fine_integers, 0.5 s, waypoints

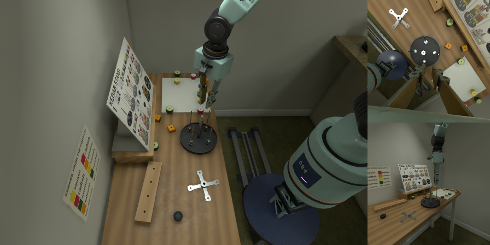R 516 -339 208, 0 0 -100, 53 -85 0, 24. Base. Camera 821 286 874, -20 -61 -77, -96 26 5
51566,-33870,20845,30158,8671,49,2400,0,0,0

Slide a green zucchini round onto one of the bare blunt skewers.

62166,-46609,13020,30920,5484,-60,5300,6,14,-3
